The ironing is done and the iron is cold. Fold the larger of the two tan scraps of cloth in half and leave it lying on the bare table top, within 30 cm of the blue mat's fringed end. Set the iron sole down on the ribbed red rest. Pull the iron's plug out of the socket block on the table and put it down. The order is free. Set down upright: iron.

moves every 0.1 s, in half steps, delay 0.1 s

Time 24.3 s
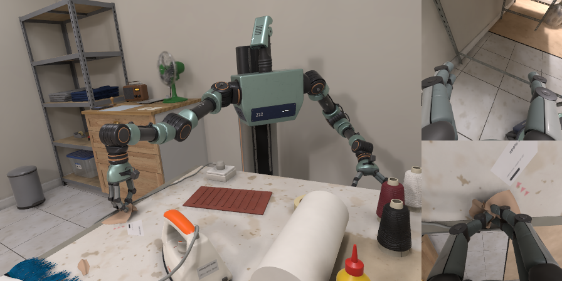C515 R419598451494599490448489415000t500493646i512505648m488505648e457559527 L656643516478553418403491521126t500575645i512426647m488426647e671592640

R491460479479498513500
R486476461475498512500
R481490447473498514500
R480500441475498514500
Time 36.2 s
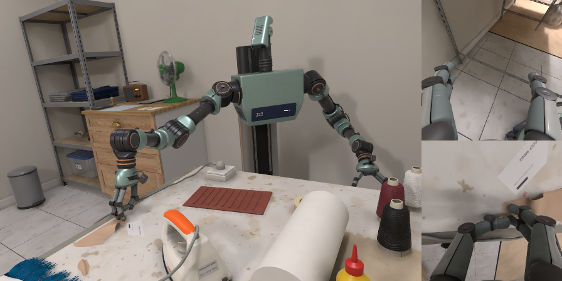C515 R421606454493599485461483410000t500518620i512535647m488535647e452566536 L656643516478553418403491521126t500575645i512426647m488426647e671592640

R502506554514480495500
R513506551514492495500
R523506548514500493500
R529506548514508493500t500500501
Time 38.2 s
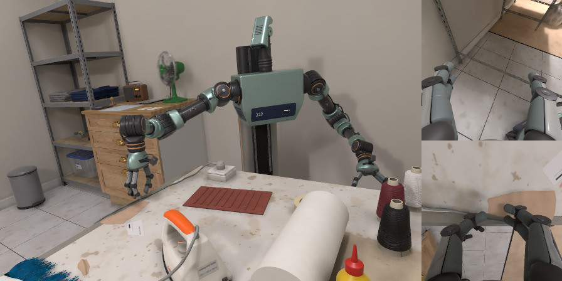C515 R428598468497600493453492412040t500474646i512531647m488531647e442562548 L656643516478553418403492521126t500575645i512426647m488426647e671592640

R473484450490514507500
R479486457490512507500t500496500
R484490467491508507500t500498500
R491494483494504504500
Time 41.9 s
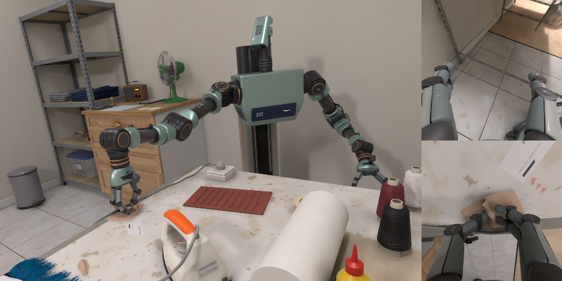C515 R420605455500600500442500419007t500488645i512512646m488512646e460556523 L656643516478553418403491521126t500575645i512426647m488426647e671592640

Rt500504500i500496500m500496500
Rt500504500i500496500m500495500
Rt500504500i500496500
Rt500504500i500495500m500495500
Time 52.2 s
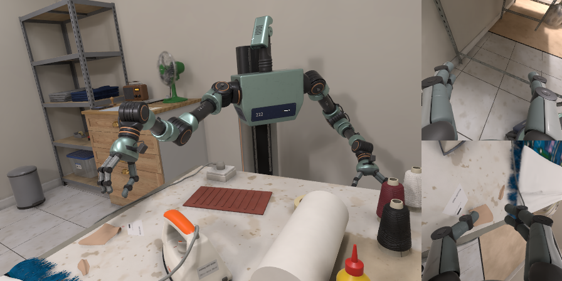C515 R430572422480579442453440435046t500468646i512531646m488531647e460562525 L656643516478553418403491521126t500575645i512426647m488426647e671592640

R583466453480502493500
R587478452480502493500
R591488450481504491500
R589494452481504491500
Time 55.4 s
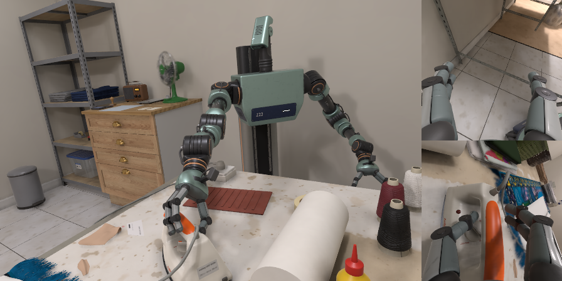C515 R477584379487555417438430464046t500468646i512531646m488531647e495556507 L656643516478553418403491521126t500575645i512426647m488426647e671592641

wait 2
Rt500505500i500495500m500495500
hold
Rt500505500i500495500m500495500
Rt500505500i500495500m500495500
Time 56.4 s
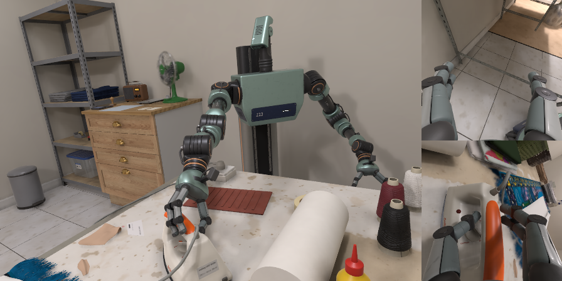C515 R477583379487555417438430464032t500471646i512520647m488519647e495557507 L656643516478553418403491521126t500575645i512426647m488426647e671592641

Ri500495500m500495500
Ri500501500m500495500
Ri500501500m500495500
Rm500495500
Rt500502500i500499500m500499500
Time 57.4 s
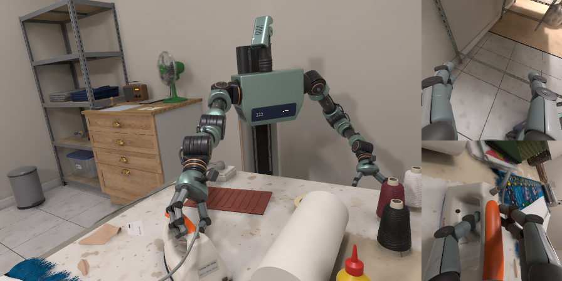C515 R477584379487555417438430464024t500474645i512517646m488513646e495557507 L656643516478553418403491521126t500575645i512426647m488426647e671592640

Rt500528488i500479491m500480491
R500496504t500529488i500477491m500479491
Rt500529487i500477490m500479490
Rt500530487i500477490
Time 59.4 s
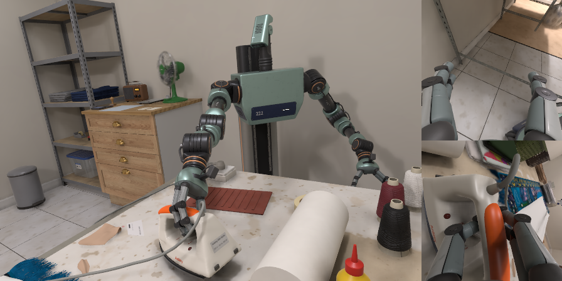C515 R477579379487554417438430464000t500494640i512497642m488493641e495553507 L656639516478553418403491521126t500575645i512426647m488426647e672587641

R502440506e500448498 L500450504e512450499
R502446506e502450496 L500454502e508456499
R502454506i500481488m500482488e502452498 L500460502e502460498
R502456504e502450498 L502462502e500460498
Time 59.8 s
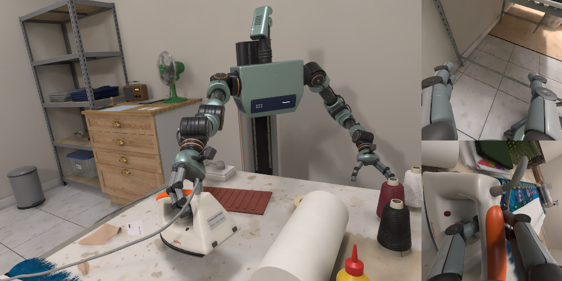C515 R477569380487554417438430464000t500495640i512497642m488493641e495544507 L656629516478553418403491521126t500575645i512426647m488426647e673577641

R502454504e502450496 L502464502e500460498
R504454506502498500500e502452498 L502464502e500462498
R504456506e502454498 L500464502e498462498
R502458506e502454498 L500464502e498462498
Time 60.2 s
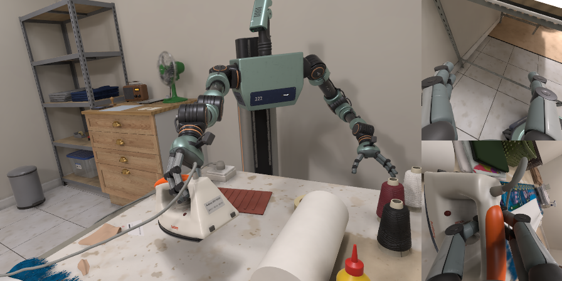C515 R477560379487555417438430463000t500495640i512497642m488492641e495535507 L656620516478553418403492521126t500575645i512426647m488426647e673568641

R500454506e502452498 L500460502e502460498
R500456506e502454498 L502464502e502462498
R502462506e502456498 L502472504e494466498
R502478506e504466498 L502486504e488480497
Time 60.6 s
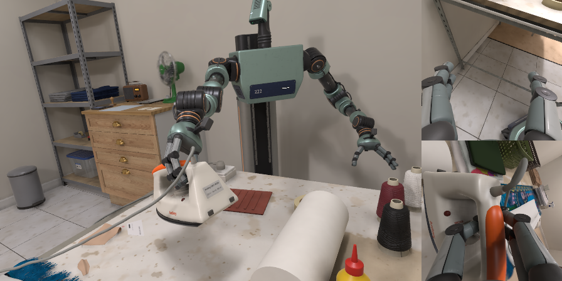C515 R477552379487555417438430463000t500495640i512497642m488492641e495527507 L656612516478553418403492521126t500575645i512426647m488426647e672560641

hold
hold
R504494504m500483489
hold
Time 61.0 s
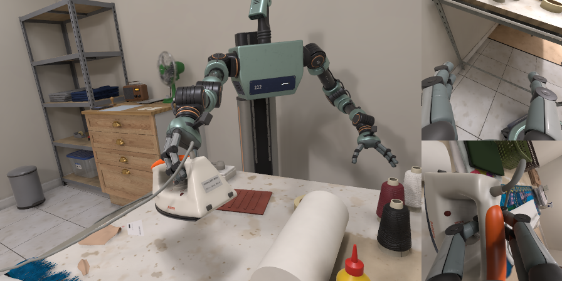C515 R477551379487555417438430463000t500495640i512497642m488492641e495525507 L656611516478553418403491521126t500575645i512426647m488426647e671559641

hold
Rt500526482i500480487
Rm500483488
hold
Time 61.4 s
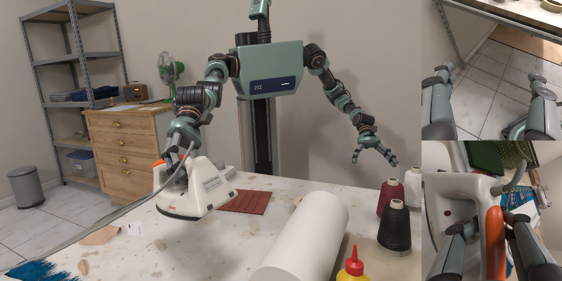C515 R477551379487555417438430463000t500495641i512497642m488492641e495525507 L656611516478553418403491521126t500575645i512426647m488426647e671559641

hold
R509496521502498502500
R515500539502496502500
R524506556504492502500
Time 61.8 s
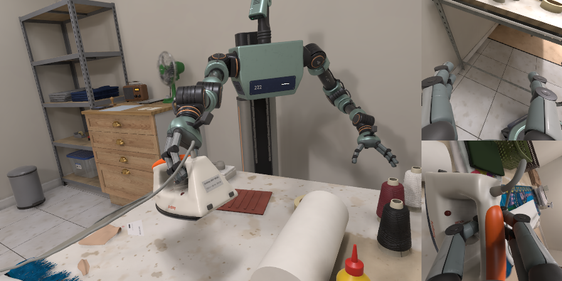C515 R478551382488555418439430462000t500495640i512497642m488492641e494532510 L656611516478553418403491521126t500575645i512426647m488426647e671559641

R532506568504490504500
R537506577504488506500
R541510583504488506500
R541510585504486506500
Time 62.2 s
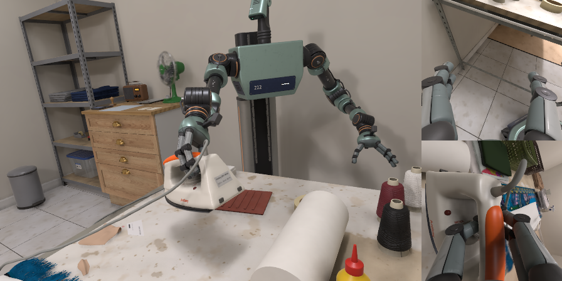C515 R484554396491557418445429456000t500495640i512497642m488492641e489550521 L656611516478553418403491521126t500575645i512426647m488426647e671559641

R541512583506486504500
R539512583506486504500
R539514583506486506500
R541514585506486506500
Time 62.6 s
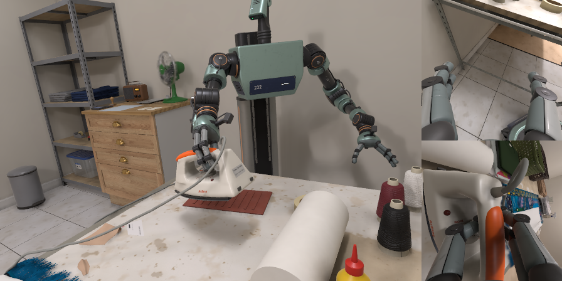C515 R493559413497559419453428449000t500495640i512496642m488492641e485561533 L656611516478553418403491521126t500575645i512426647m488426647e671559641

R541512583506488506500
R539514581506488506500
R537516577506488504500
R532516568504488504500
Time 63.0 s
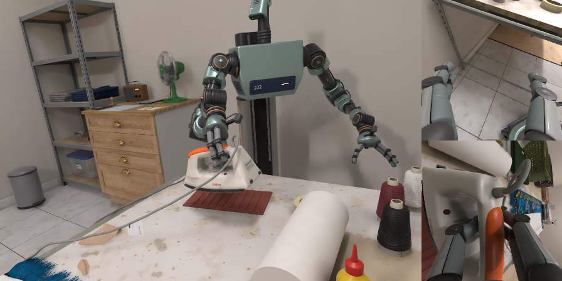C515 R501563431501562421461428443000t500495640i512496642m488492641e482568545 L656611516478553418403491521126t500575645i512426647m488426647e671559641

R526516556504490504500
R523518550504490504500
R523520548504492502500
R521520547504492502500
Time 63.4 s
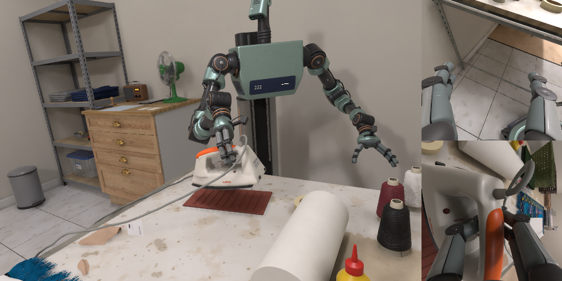C515 R507568442505563423468428439000t500495640i512496642m488492641e480572553 L656611516478553418403491521126t500575645i512426647m488426647e671559641

R521522545504492504500
R517520539506494504500
R514514531504494502500
R507506518
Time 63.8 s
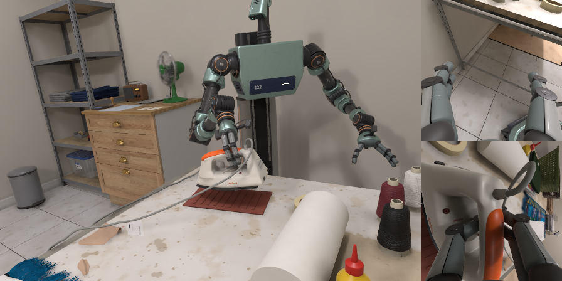C515 R511573451507565424472428436000t500495640i512496642m488492641e481575560 L656611516478553418403491521126t500575645i512426647m488426647e671559641

hold
R500496504502500500500
hold
hold
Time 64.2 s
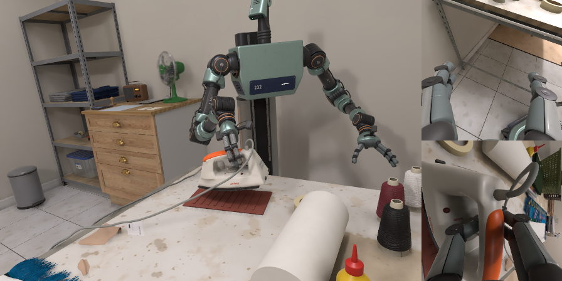C515 R511574452508565425473429435000t500495640i512496642m488492641e481575561 L656611516478553418403491521126t500575645i512426647m488426647e671560641

hold
hold
R500498502
R502502502
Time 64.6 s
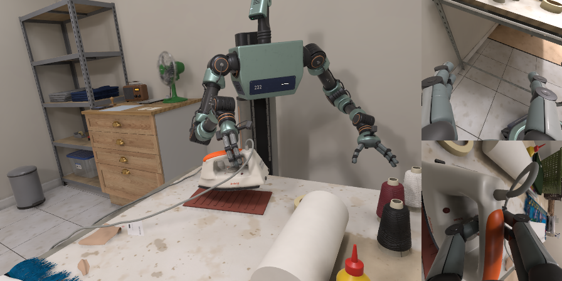C515 R511574452508565425473429435000t500495640i512496642m488492641e481575561 L656611516478553418403491521126t500575645i512426647m488426647e671560641

hold
hold
R500496504
hold
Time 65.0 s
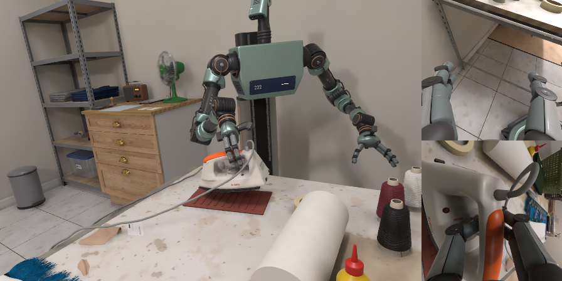C515 R512574452508565425473429435000t500495640i512496642m488492641e481575561 L656611516478553418403491521126t500575645i512426647m488426647e671559641

hold
hold
R491504507502504500500
R483512511502508500500
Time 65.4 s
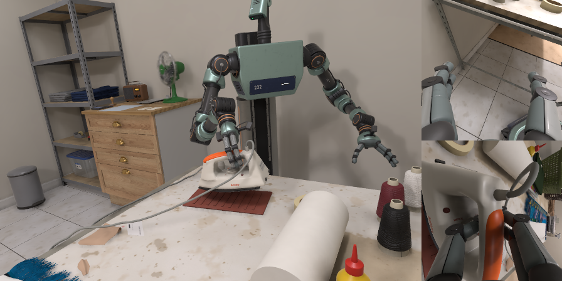C515 R511574452508565425473429435000t500495640i512496642m488492641e481575561 L656611516478553418403491521126t500575645i512426647m488426647e671559641

R479516511500508502500
R483516509500506502500
R490518507502504502500
R498518506502502502500
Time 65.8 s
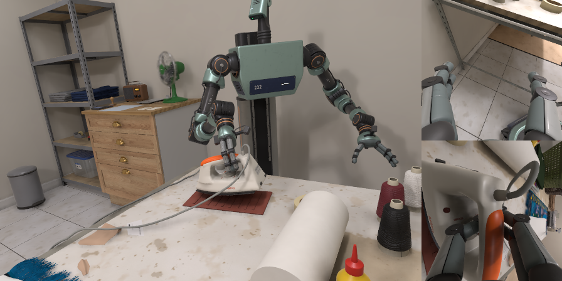C515 R507579453503565424470428437000t500495640i512496642m488492641e480575565 L656611516478553418403491521126t500575645i512426647m488426647e671559641

R504518504504502504500
R506516502504500506500
R508514499505500508500
R510514499505500510500
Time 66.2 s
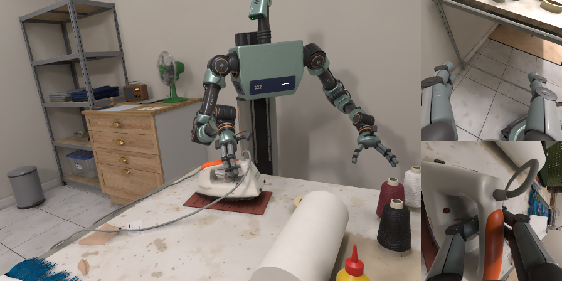C515 R508583453500567425473428436000t500495640i512496642m488492641e485578565 L656611516478553418403491521126t500575645i512426647m488426647e671560641

R510512499505500512500
R510512501505500510500
R508510501505500508500
R506508502505500508500
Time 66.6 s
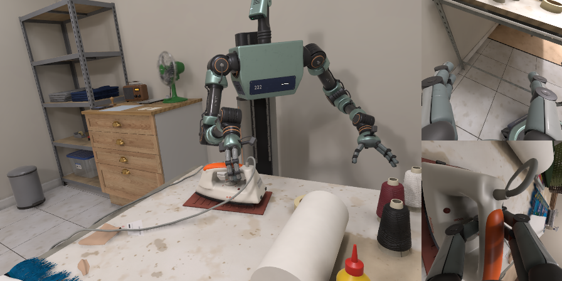C515 R510587452495569428478429434000t500495640i512496642m488492641e494580564 L656611516478553418403491521126t500575645i512426647m488426647e671560641

R504504502
hold
Rt500525483 L500502500
hold
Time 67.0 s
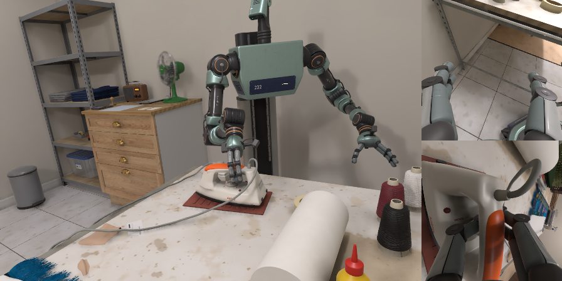C515 R511587452493570429480429432000t500496640i512496642m488492641e496580564 L656611516478553418403491521126t500575645i512426647m488426647e671560640

Rt500507496i500505504m500509507
Rt500499500i500521506m500524509
Ri500524508m500525509
R498504502498500500500i500529507m500529508
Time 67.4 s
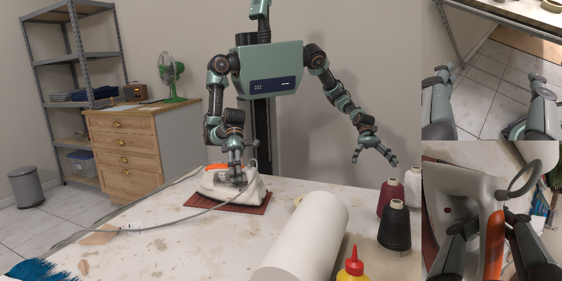C515 R511588452493570429480429432000t500496640i512507646m488504647e496580564 L656611516478553418403491521126t500575645i512426647m488426647e671560640

Rt500501500i500529505m500530505
Rt500501500i500530501m500530502
Ri500530498m500531499
Ri500529496m500531496
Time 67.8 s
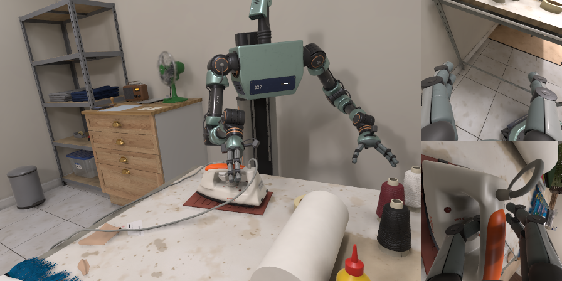C515 R511588452493569428480428433029t500496640i512543652m488540654e496580564 L656611516478553418403491521126t500575645i512426647m488426647e671560640

Ri500523496m500529493
Ri500517496
hold
hold
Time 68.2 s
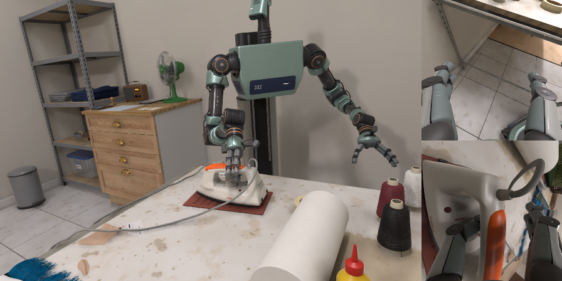C515 R511588452493569428480429433058t500496640i512571648m488572648e496580564 L656611516478553418403491521126t500575645i512426647m488426647e671560640

hold
hold
R498502500
hold
R498502500
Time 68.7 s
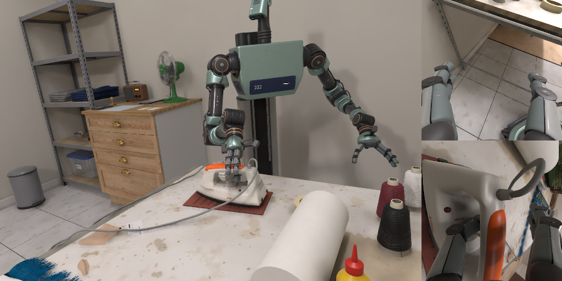C515 R510588452493569428480429433060t500496640i512574647m488574647e496580564 L656611516478553418403491521126t500575645i512426647m488426647e671560640

hold
hold
R503500512
R508498525
R512500533
